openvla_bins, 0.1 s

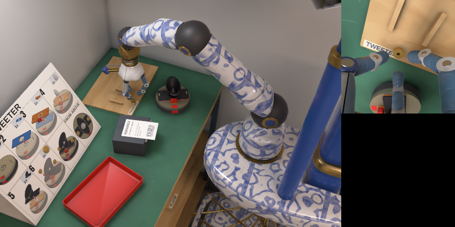R -143 -79 1516, -1 69 73, 42 -65 63, 32, tips 0 -24 146, 21 12 146, -20 12 146. Base. Camera 1946, 1 -67 -74

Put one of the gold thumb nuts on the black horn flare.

128 132 133 128 128 128 51 128 128 128 129 129 129 128 128 128 128 128 128
